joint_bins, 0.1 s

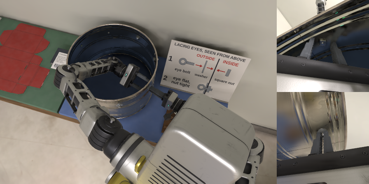R joints 75 -3 -121 73 62 34 107, 364 258 206, -8 100 1, 0 -1 100, 6. L joints 46 76 -84 81 1 81 -167, 361 292 206, 8 -100 0, -79 -6 -62, 43. Torso joints 476. Base. Camera -7 46 1117, 32 25 -91, 64 -77 1

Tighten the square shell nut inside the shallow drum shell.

128 128 128 128 128 128 128 69 128 128 128 125 128 131 128 102 128 128 128 128
